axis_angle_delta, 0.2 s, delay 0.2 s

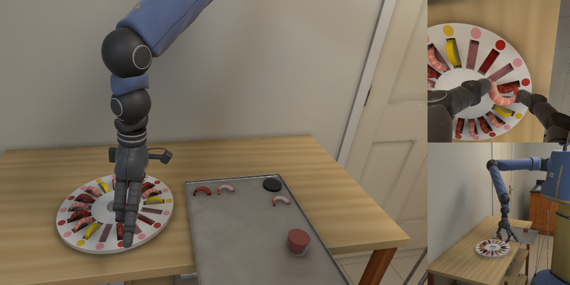R 739 -13 87, 7 4 -100, -47 89 1, 81, tips 0 -22 176, 15 124 157, -15 39 180. Base. Camera 343 381 567, 37 -79 -49, -89 -45 3

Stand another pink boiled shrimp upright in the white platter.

position: 3.8 3.7 -2.3; rotation: 0.29 -0.71 0.64 15.7; gripper: 6.7; thumb: 0.0 0.5 -0.2; index: 0.0 0.2 -0.2; middle: 0.0 -0.7 -0.1
base: 0.0 0.0 0.0
